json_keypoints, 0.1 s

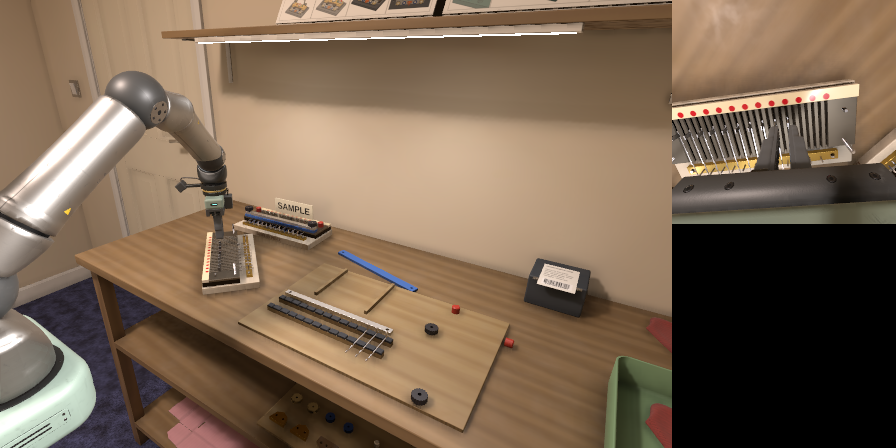R 612 160 879, 0 0 -100, 69 72 0, 11. Base. Camera -67 -711 1343, 76 52 -38, 57 -82 0
{"arm": {"points": [612.3, 160.1, 998.6, 601.6, 148.8, 878.7, 622.8, 170.8, 878.6]}, "base": [0.0, 0.0, 0.000]}

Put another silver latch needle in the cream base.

{"arm": {"points": [606.0, 119.8, 1025.6, 593.3, 110.8, 905.7, 618.4, 128.1, 905.6]}, "base": [0.0, 0.2, 0.000]}
